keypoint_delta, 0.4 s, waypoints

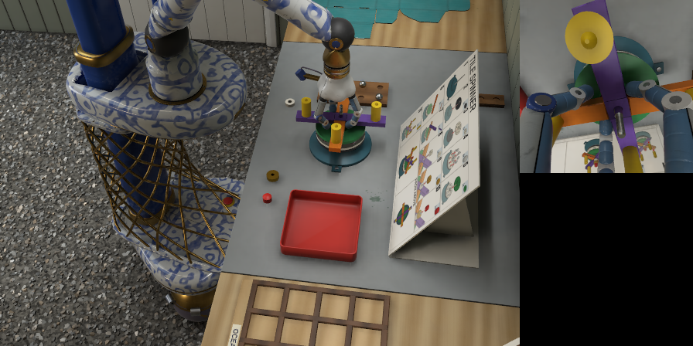R 105 1129 1205, -1 100 0, 82 1 57, 47, tips 0 -26 147, 30 17 146, -29 16 147. Base. Camera 1228, -5 73 68, 100 7 0

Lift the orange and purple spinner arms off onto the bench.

R500500499503500505496500499t500508500i500501500m501500500 B500500500
